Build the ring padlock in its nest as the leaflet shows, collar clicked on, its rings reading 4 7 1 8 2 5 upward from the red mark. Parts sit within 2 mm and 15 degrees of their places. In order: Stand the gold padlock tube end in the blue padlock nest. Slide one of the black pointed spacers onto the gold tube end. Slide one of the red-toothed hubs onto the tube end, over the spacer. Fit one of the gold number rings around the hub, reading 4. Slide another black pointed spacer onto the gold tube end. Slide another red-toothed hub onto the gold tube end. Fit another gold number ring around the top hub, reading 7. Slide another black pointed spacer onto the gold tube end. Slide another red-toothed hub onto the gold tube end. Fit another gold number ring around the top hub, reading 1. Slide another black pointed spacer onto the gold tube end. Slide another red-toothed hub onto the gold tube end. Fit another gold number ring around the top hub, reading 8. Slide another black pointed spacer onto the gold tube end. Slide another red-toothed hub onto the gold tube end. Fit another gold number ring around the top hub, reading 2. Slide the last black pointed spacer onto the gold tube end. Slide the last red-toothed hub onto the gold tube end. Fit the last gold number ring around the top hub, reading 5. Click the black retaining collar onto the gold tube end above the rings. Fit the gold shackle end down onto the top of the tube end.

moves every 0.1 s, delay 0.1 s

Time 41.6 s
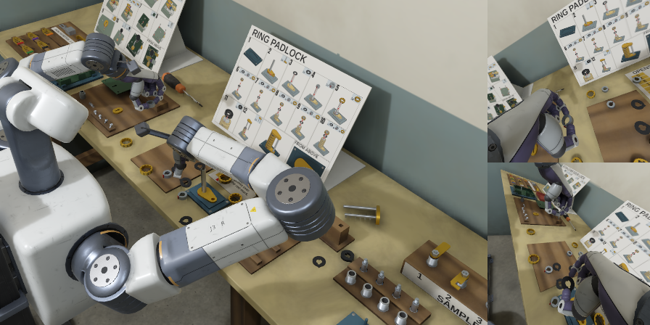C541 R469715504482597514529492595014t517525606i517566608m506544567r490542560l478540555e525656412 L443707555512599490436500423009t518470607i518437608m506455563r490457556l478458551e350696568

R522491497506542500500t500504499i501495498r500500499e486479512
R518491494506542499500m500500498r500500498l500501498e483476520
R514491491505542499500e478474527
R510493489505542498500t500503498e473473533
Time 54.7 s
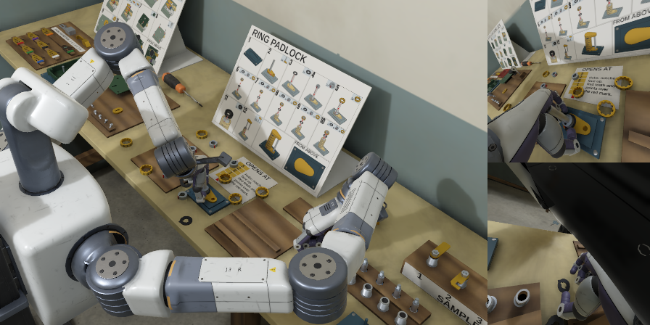C541 R545732448501599484400500491023t516521607i517573608m506544574r490540566l479539559e533684391 L480733501513599498491500400019t517477606i517429607m506457573r490459562l478460555e430657541

L501498500m500499506r500500502
L500488500r500500502l501501503e496490497
L500475500m500500502r500500502
L500461500m500499500r500500502l500500501
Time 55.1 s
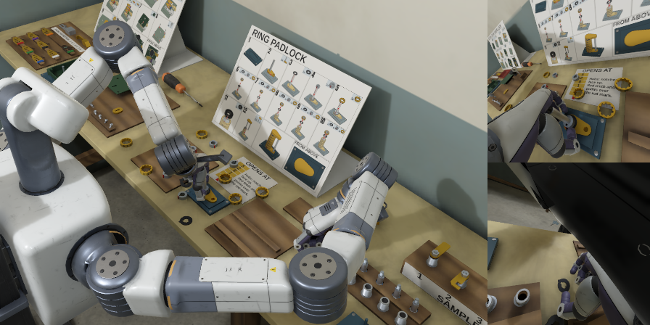C541 R546732448501599484400500491023t516521607i517573608m506544574r490540566l479539559e533684391 L480729501514599499491500400019t517477606i517429607m506456579r490459565l479462559e429654541

L501453500501501500500t499504500i499495500m500499499r500501501l500499501
L504451500501503500500t499505500
L507456499500506500500m500501496
L507473499499513500500m500501496
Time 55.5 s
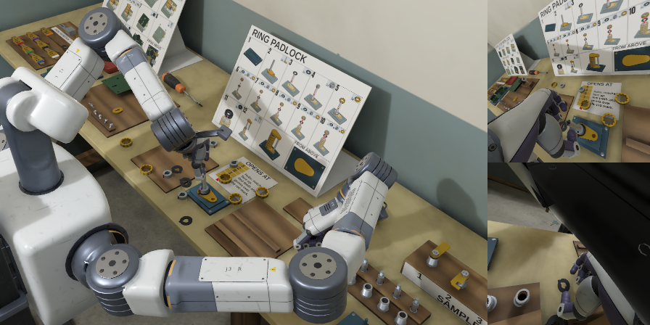C541 R546732448501599484400500491023t516521607i517573608m506544574r490540566l479539559e533684391 L481711501514599498487500401026t516482606i516425608m506455578r490460566l478461559e423646540

L505488499499521500500
L504499500500530501500e482507519
L505501500500536501500e478511524
L506502500499541501500e475517528
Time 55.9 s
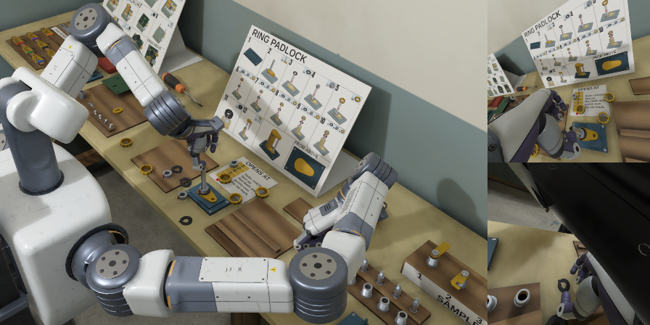C541 R546733448501599484400500491023t516521607i517573608m506544574r490540566l479539559e533684391 L483708500511599493452499412027t516482606i516424608m506456575r490460566l478461559e416648547

L507502499499542500500
L508504499499544500500
L508506499500544501500
L509507499500544501500
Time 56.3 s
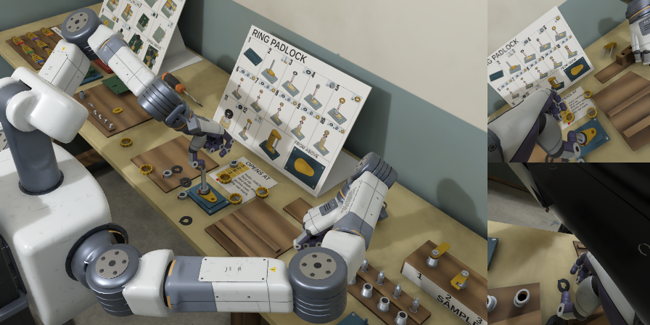C541 R546732448501599484400500491023t516521607i517573608m506544574r490540566l479539559e533684391 L486709500504599488412498453027t516482606i516424608m506456575r490460566l478461559e408658558

L509507499500544501500e488528517
L510508498499544500500
L510508498500544500500
L510509498500544501500
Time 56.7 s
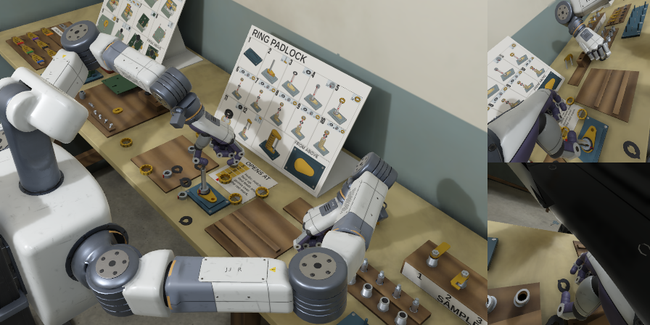C541 R545732448502599484400500491023t516521607i517573608m506544574r490540566l479539559e533684391 L489712499495599489401497511027t516482606i516424608m506456575r490460566l478461559e405670563

L510508498500543501500
L509508497500544501500
L508508497501544500500
L507508497501545500500e529522489
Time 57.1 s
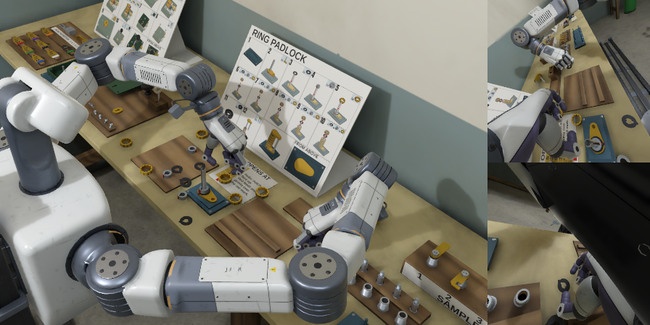C541 R546732448502599484400500491023t516521607i517573608m506544574r490540566l479539559e533684391 L492715498489599494423495564027t516482606i516424608m506456575r490460566l478461559e413681562

L507508497501544500500e531517485
L506508498501544500500e534515481
L506507497501544500500e535511477
L505507498501541500500e533507476
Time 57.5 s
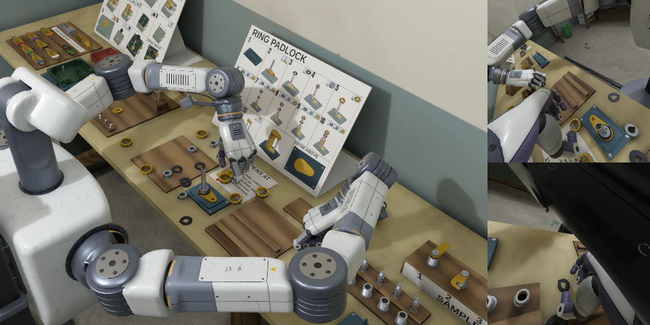C541 R546732448502599484400500491023t516521607i517573608m506544574r490540566l479539559e533684391 L495718498488599502473494596027t516482606i516424608m506456575r490460566l478461559e426687555

L504506498501538499500e530504476
L503505499501533499500e524502479
L503507499501527499500
L507516498501517500500
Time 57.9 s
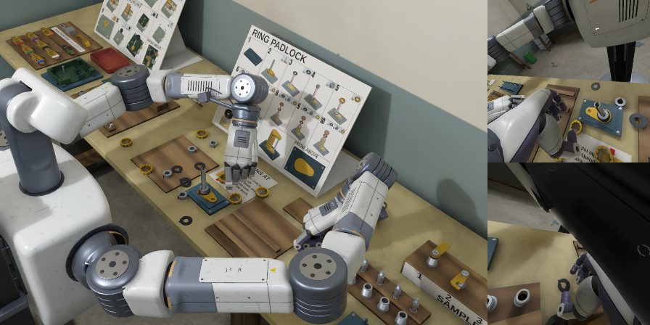C541 R546732448502599484400500491023t516521607i517573608m506544574r490540566l479539559e533684391 L496720497491599508518494598027t516482606i516424608m506456575r490460566l478461559e436688547

L510527497501508500500
L508531498
L504527500
L501516500500500500500
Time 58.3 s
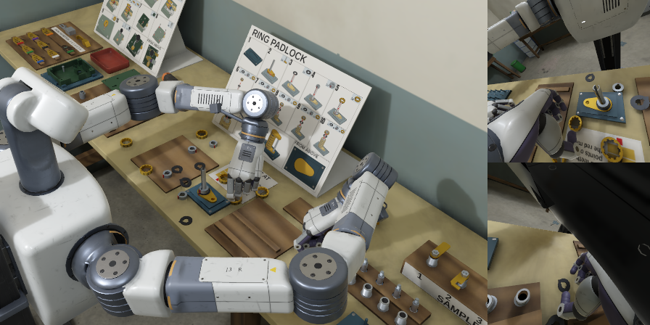C541 R546733448501599484400500491023t516521607i517573608m506544574r490540566l479539559e533684391 L499731497492599509525493597027t516482606i516424608m506456575r490460566l478461559e439694544

L500506500
hold
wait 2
L500501500
L500503500
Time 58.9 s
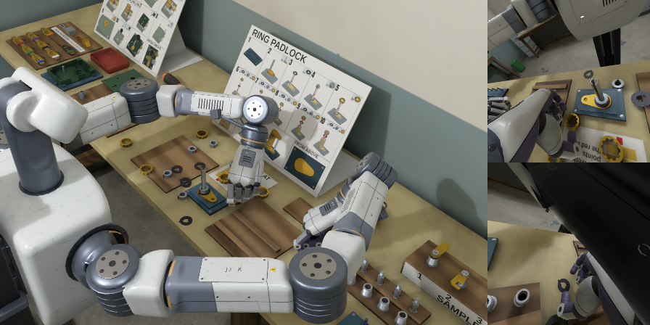C541 R546732448501599484400500491023t516521607i517573608m506544574r490540566l479539559e533684391 L499732497492599509525493597027t516482606i516424608m506456575r490460566l478461559e439695544

L500505500501500501500
L499506500
L500506499
L500506500
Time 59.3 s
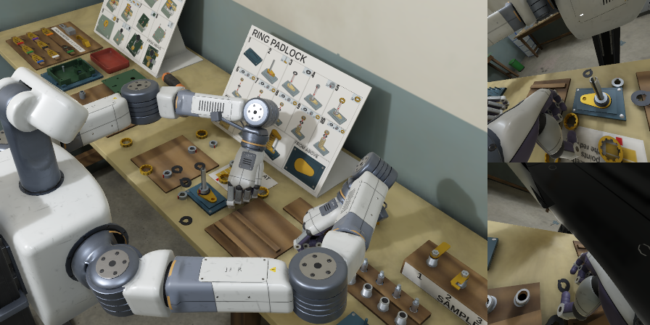C541 R546732448501599484400500491023t516521607i517573608m506544574r490540566l479539559e533684391 L499735497491599510525493597027t516482606i516424608m506456575r490460566l478461559e439696544

L500506500
L500506500e499499501
L500505500
L500504500
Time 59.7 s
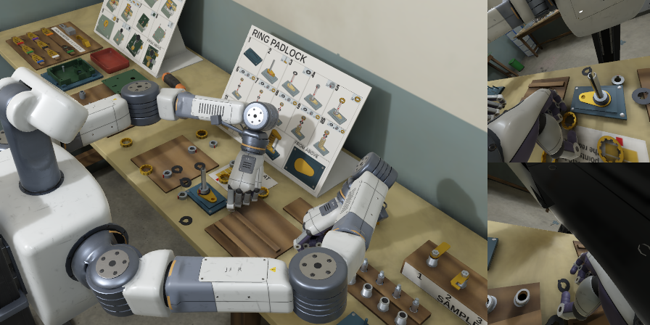C541 R546732448501599484400500491023t516521607i517573608m506544574r490540566l479539559e533684391 L499737496491599510525493596027t516482606i516424608m506456575r490460566l478461559e439696544

hold
hold
Lt501495500i501505500
hold
hold
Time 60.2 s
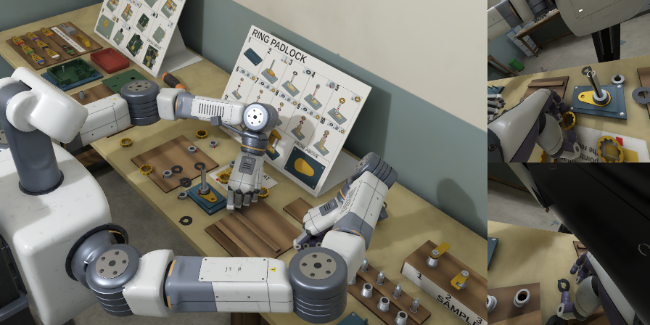C541 R546732448501599484400500491023t516521607i517573608m506544574r490540566l479539559e533684391 L499737496491599510525493597023t516480606i517427607m506456575r490460566l478461559e439697544

Li500505500
L500500500t500499500
Li500500501
Lt500500499i500502499m500500499
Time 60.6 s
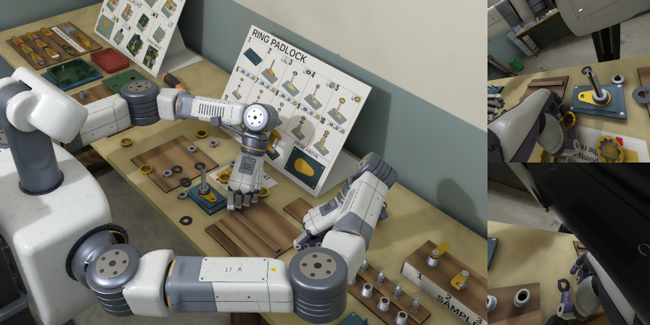C541 R546732448501599484400500491023t516521607i517573608m506544574r490540566l479539559e533684391 L499737496491599510525493597019t517478607i517432608m506456575r490460566l478461559e439697544

Lt500498499i501504499m500500497r500499498l501500498
L500499500t500496498i501507497r500500497
L500493500t500496499i501505498m500500497r500500497l501500497
L499484500t501494499i501507498m500500497r500500497
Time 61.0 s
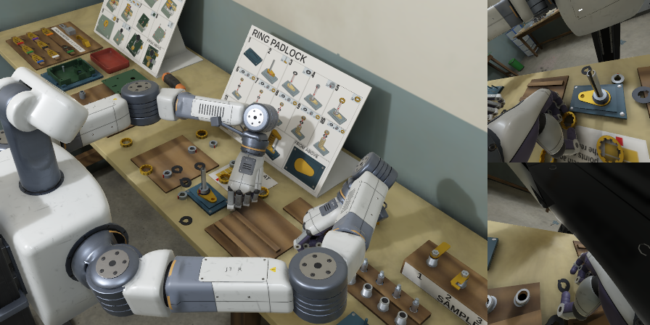C541 R546732448501599484400500491023t516521607i517573608m506544574r490540566l479539559e533684391 L499737497491599510525493597017t517477606i517432607m506456572r490460564l479461558e439697544

L497475501m500500497r500500497l501500498
L494469501m500500497r500500497l500500498
L492471502500495501500m500500497r500500497l500500498
L492477502500489501500
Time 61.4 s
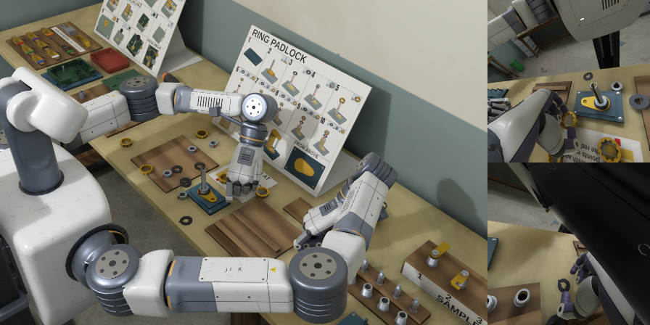C541 R546732448501599484400500491023t516521607i517573608m506544574r490540566l479539559e533684391 L498729497491599510525493597017t517476607i517433608m506456569r490460561l479460555e439693545

L491483503499482501500m500500497r500499497l500499498e484491516
L490484503498476501500e477492521
L486482505497470501500m500500497l500499498e469491526
L482479505497466501500
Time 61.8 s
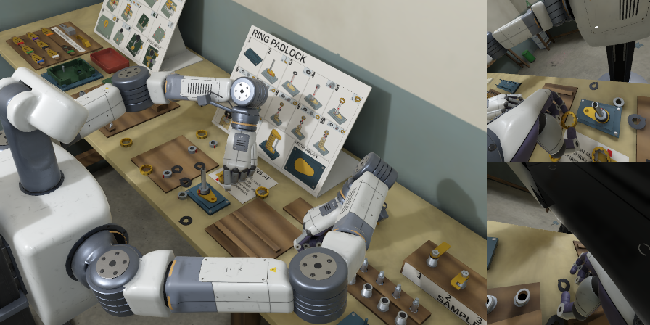C541 R546733448501599484400500491023t516521607i517573608m506544574r490540566l479539559e533684391 L494720498487599506499494600017t517476607i517432608m506456565r490459558l478460553e430688553

L479478506497464501500t500495497m500499498r500499499l500499499
L479479505497463500500
L482483505497465500500
L486488504497469500500t500495498r499499499e463486516
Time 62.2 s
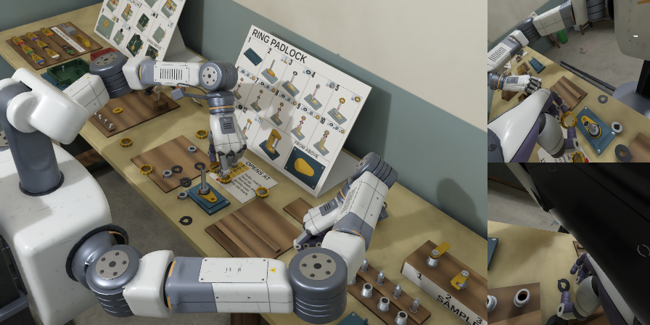C541 R546732448501599484400500491023t516521607i517573608m506544574r490540566l479539559e533684391 L486712499487599496452497588017t517476607i517432608m506455563r490459557l478458551e413684563

L490493503497475500500
L491497502498481500500
L490507502499489500500
L490517503
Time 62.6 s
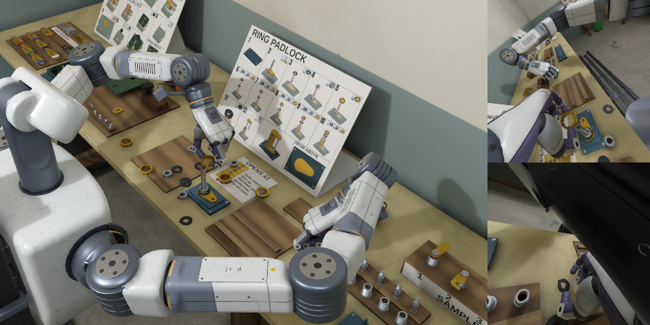C541 R546732448501599484400500491023t516521607i517573608m506544574r490540566l479539559e533684391 L482710500489599489427500568017t517476607i517432608m506455562r489458556l478458551e403681567

L494524502500499500500
L498524501
L500524500
L500523500
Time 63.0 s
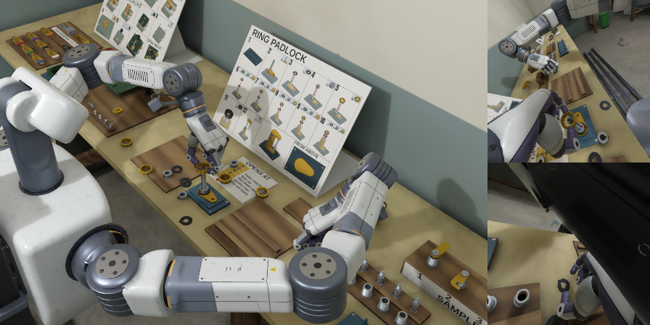C541 R546732448501599484400500491023t516521607i517573608m506544574r490540566l479539559e533684391 L480717501489599488426500567017t517476607i517432608m506455562r489458556l478458551e401685568

L500522500
L500520500e498506501
L500517500
L500513500
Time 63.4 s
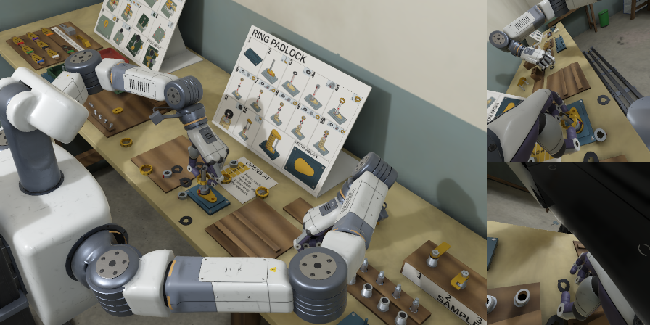C541 R546732448501599484400500491023t516521607i517573608m506544574r490540566l479539559e533684391 L480726501489599488426500567017t517476607i517432608m506455562r489458556l478458551e400689568

L500507500
L500503500
hold
hold
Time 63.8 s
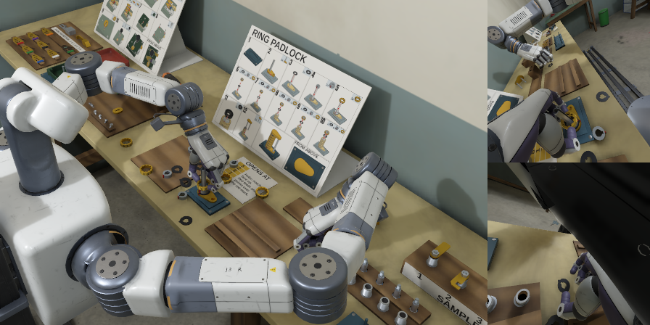C541 R546732448501599484400500491023t516521607i517573608m506544574r490540566l479539559e533684391 L480729501489599489426500567017t517476607i517432608m506455562r489458556l478458551e400690568

R500501500
R500503500 L500502500500499500500
R499505500501500500500 L500504500500498501500
R499506499 L500505500500498501500
R499506499 L500503500
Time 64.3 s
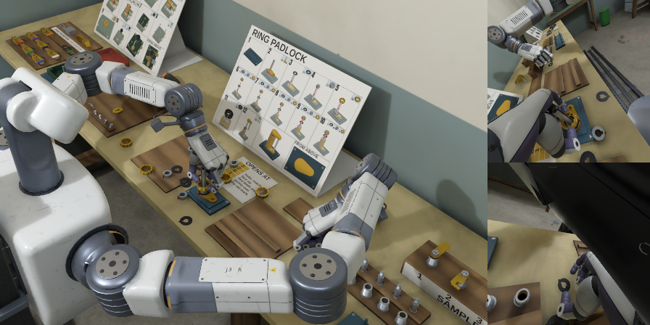C541 R545734448501599484400500491023t516521607i517573608m506544574r490540566l479539559e533685391 L480730501489599488425499566017t517476607i517432608m506455562r489458556l478458551e400691568

R500506500 L500503500
R500507500 L500503500
R500507500 L500503500
R500506500 L500503500
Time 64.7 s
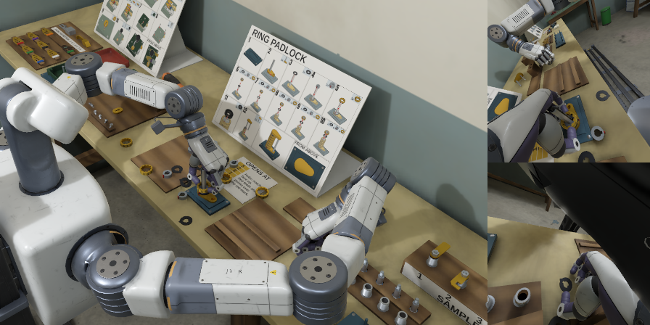C541 R545736448502599485400500491023t516521607i517573608m506544574r490540566l479539559e533686391 L480732501489599488424499565017t517476607i517432608m506455562r489458556l478458551e400691568

R500504500 L500503500
R500503500 L500504500
R500502500
hold
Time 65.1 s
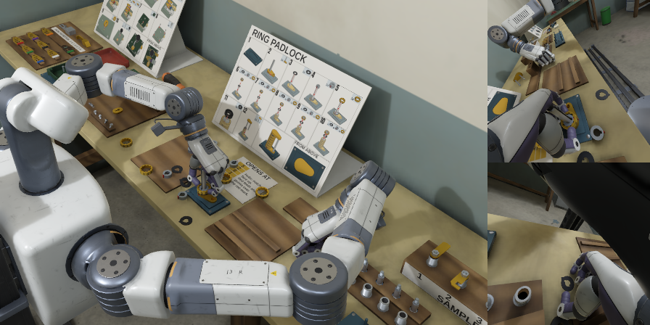C541 R545738448502599485400500491023t517521607i517573608m506544574r490540566l479539559e533687391 L480733501489599488424499565017t517476607i517432608m506455562r489458556l478458551e400692569

hold
Rt501505500i501495500 Lt499496498i501506498r500499500
R500502500 Lt500499499i500502499
Ri500495500 Lt500501500i500499500r500501500
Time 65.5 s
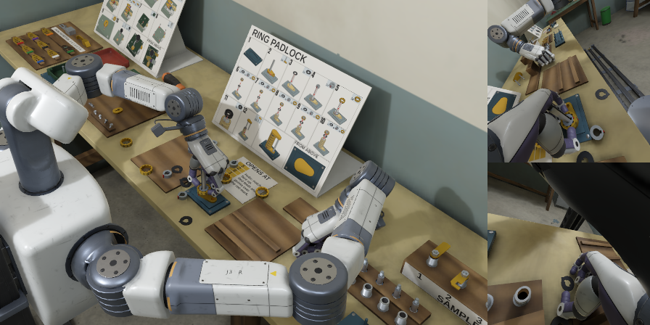C541 R545738448502599485400500491018t517524607i517569608m506544574r490540566l479539559e533687390 L480733501489599488424499565017t517476607i517432608m506455562r490457556l478458551e400692569

Ri500495500 Lt500504500i500497500r500501500
Rt500502500i501495500 Lt500506501i500495500
Rt500502500i501495500 Lt497507500i499493499m500501505r500500503l500501501
Rt499499500i500499500 Lt499503500i499495500m500501506r500501504l501502505
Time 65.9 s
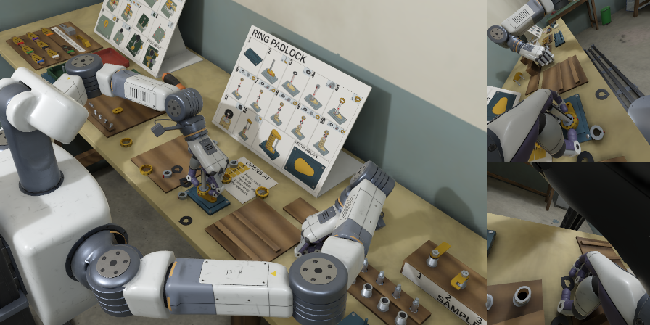C541 R545738448502599485400500491014t518525607i518565608m506544574r490540566l479539559e533687391 L480733501489599488424499565024t517481607i517428608m506455563r490458556l478458551e400692569

Rt499502499i500497499m500500499r500500499l500500499 Lt500500499m500500506r500501507l500501504
Rt499503498i500496498m500500497r500500497l500500497 Lm500500506l500501503
Rt500503499 Lm500500505r500500504l500500502
Rt500504499i501495498m500500497r500500497l501500497 L500498500i500501500m500501504
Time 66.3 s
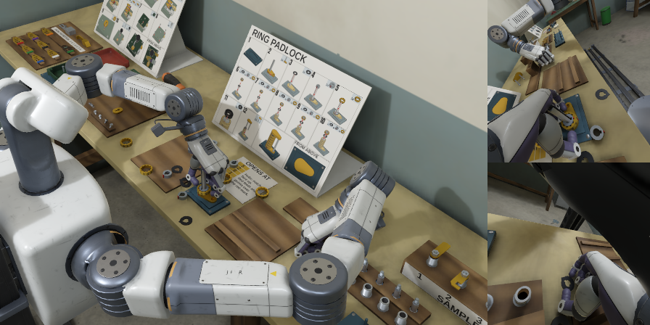C541 R545738448502599485400500491014t517526607i517566608m506544571r490540563l479539557e533687391 L480733501489599488424499565027t516482607i516424608m506456572r490460564l478460556e400692569

Rm500500497r500500497l501501498 L500488500m500500502r500500502l501500502
Rm500500497l501501498 L500476500
Rm500500497r500500497l500500498 L501463500l501500502
L500456501t500495500i500504500r500500501l500501502e501476498
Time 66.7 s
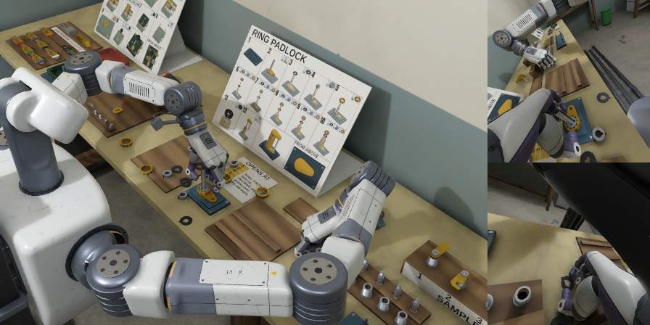C541 R545738448502599485400500491014t518526607i518566608m506544568r490540560l479540554e533687391 L479725501489599488424499565026t516482607i516425608m506456574r490460566l479460558e400689568

Rm500500497r500501498l500501498 L501456506500497500500t500497500i501503499r500500499l500500501e499477498
L501464514500493500500t500496500i500503500r500500501e492481500
L502483527500485500500t500500499i500502499r500500499
Rm500501499r499501499 L503501540500478500500t500499500i500501500r500500501
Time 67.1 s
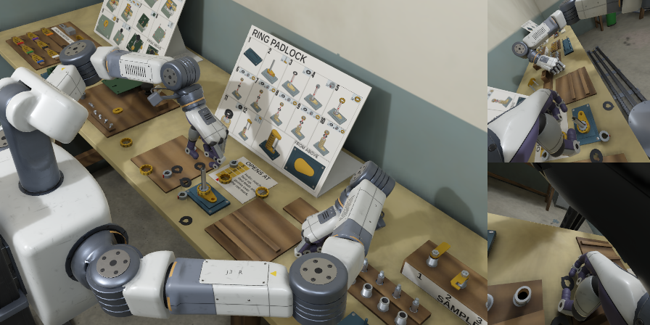C541 R545738448502599485400500491014t517526607i518566608m506544565r490541558l479541552e533687391 L480711506491599488419499558020t516478606i517429608m506456574r490460566l478461559e397681568

L504516553499471500500t500501500i500502500r500500499
R500501500 L504521560499467500500i500500501r500500501
R499494501 L504523564500465500500t500499500
R498487502 L504523564501465500500i500499500e471503503
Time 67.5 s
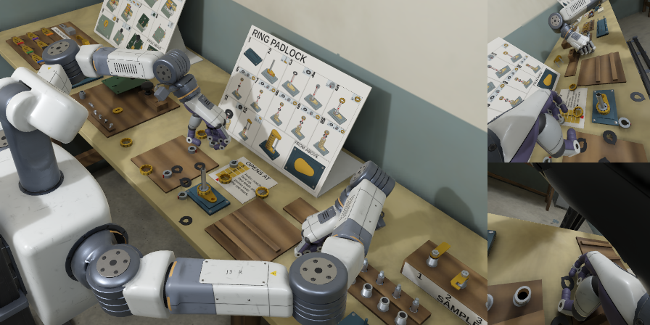C541 R545737448502599485400500491014t518526607i518566608m506545564r490542558l479541552e533686391 L482718528496599484402499519020t516478606i517429608m506456574r490460566l478461559e384684571

R493481506501502500500 L503520557501468499500e479501501
R486480512502505500500 L502517548501471499500
R476482522503509500500 L502516536501478500500
R467484530504512499500e499492500 L502517526501485500500
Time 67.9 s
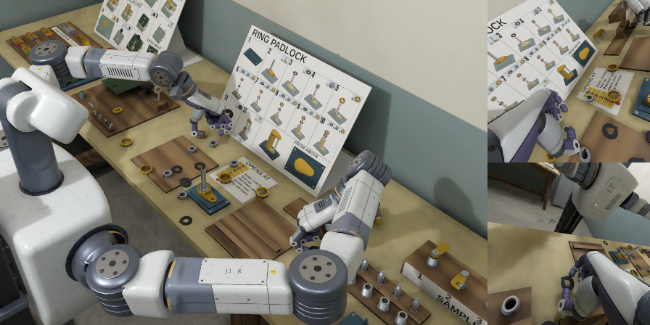C541 R541731452501599486400500495014t518526607i518566608m506545564r490542558l479541552e533685390 L483725546503599484402500483019t516477606i517429608m506456574r490460567l478460559e378684571

R459485537505514499500e499490502 L502519515501493500500
R453483540506516498500e499490503 L501520508
R450482542506517498500e499490505 L500514503
R451482543506517498500e499489509
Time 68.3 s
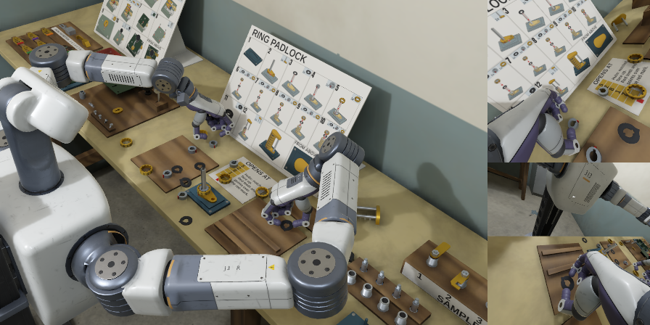C541 R523724468502600493402503517014t518526607i518566608m506545564r490542558l479541552e533680392 L483733552504599485404500474019t516477606i517429608m506456574r490460567l478460559e377687572

R451482543506517498500e499487513 L500500500
R450482543506516497500e498485517
R450482543506516497500e497482520
R451483543506517497500e496481523
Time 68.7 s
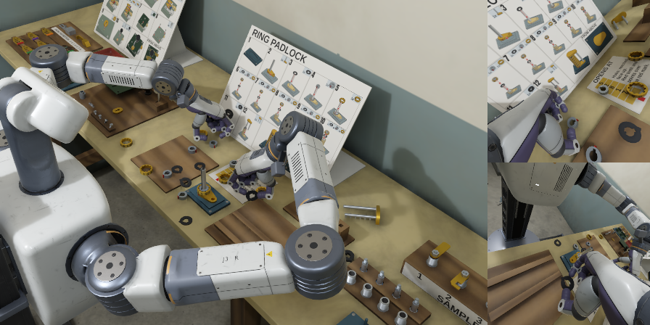C541 R506718483505600499407505536014t518526607i518566608m506545564r490542558l479541552e532676397 L483733552504599485404500474019t516477606i517429608m506456574r490460567l478460559e377687572

R454484541506516497500e494478526
R458486537505515497500e491475527
R464489531504513497500
R472493525504511497500
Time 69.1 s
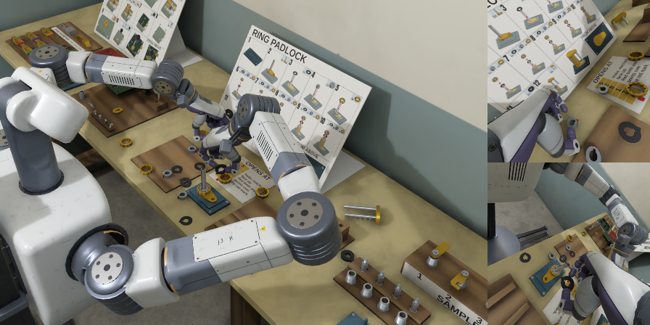C541 R487711500510599504418506557014t518526607i518566608m506545564r490542558l479541552e529665410 L483733552504599485403500474019t516477606i517429608m506456574r490460567l478460559e377687572

R481501517503507498500
R488508511
R494509506
hold
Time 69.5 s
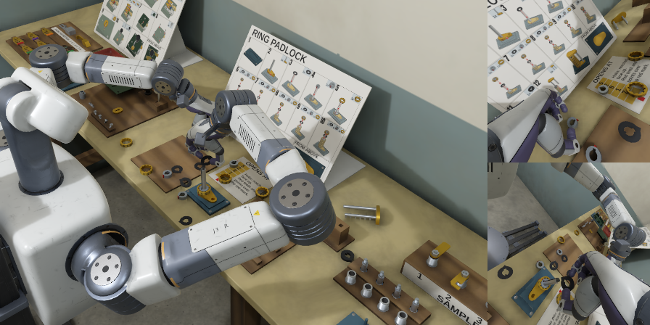C541 R481713505512599505422506562014t518526607i518566608m506545564r490542558l479541552e527663415 L483733552504599485403500474019t516477606i517429608m506456574r490460567l478460559e377687572

hold
hold
R500500499
R500501498500501499500 L500501500
R499501496
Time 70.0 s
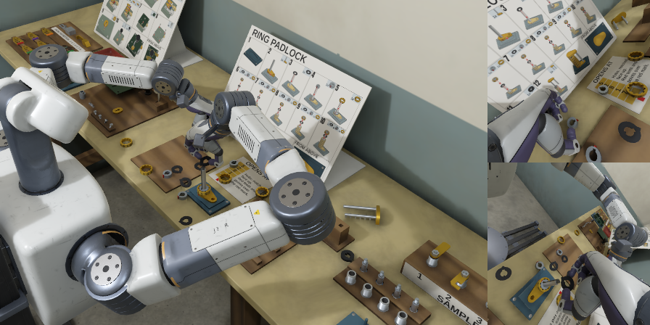C541 R481713505512599505422506562014t518526607i518566608m506545564r490542558l479541552e527663415 L483733552504599485403500474019t516477606i517429608m506456574r490460567l478460559e377687572

R498501494499501499500 L500502500
R497501494
R497502495499501500500 L500502500
R497502495499501500500
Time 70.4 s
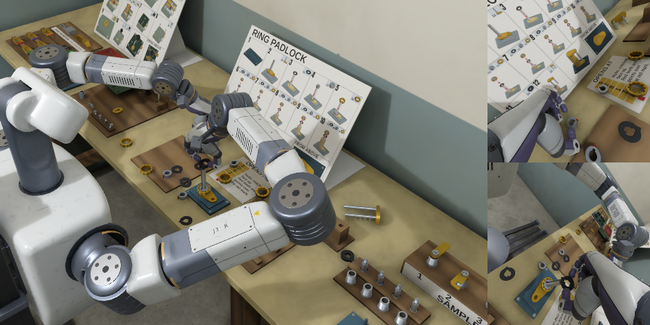C541 R481713503513599504422507563014t518526607i518566608m506545564r490542558l479541552e527662413 L483733552504599485403500474019t516477606i517429608m506456574r490460567l478460559e377688572

R497502494 L500502500
R498502495499501499500 L500502500
R500503497 L500504500
R500504500499500500500 L500506500
